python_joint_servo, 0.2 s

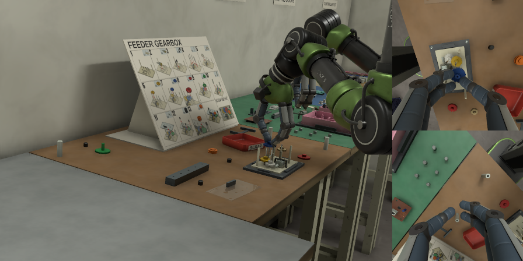R joints 4 -12 132 -25 -88 -145, 404 -289 117, -1 0 -100, -71 70 0, 8, tips 0 -13 145, 12 12 147, -12 12 147. L joints -42 -9 122 -17 -80 -153, 365 -2 72, -6 2 -100, 97 -24 -6, 8, tips 0 12 144, 12 -15 147, -12 -10 145. Torso joints 618. Base. Camera -87 1169 391, 48 -84 -25, -86 -51 9
right.servo_j([0.062, -0.214, 2.299, -0.440, -1.530, -2.534])
right.gripper.move(0.008)
right.move_thumb(0.000, -0.013, 0.145)
right.move_index(0.012, 0.012, 0.147)
right.move_middle(-0.012, 0.012, 0.147)
left.servo_j([-0.741, -0.159, 2.122, -0.295, -1.390, -2.678])
left.gripper.move(0.008)
left.move_thumb(0.000, 0.012, 0.144)
left.move_index(0.012, -0.015, 0.147)
left.move_middle(-0.012, -0.010, 0.145)
torso.move(0.618)
base.move(0.000, 0.000, 0.000)

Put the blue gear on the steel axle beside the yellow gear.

right.move_index(0.012, 0.012, 0.146)
right.move_middle(-0.012, 0.011, 0.146)
left.servo_j([-0.739, -0.169, 2.113, -0.294, -1.364, -2.673])
left.gripper.move(0.000)
left.move_thumb(0.000, 0.010, 0.143)
left.move_index(0.012, -0.010, 0.145)
left.move_middle(-0.012, -0.009, 0.145)
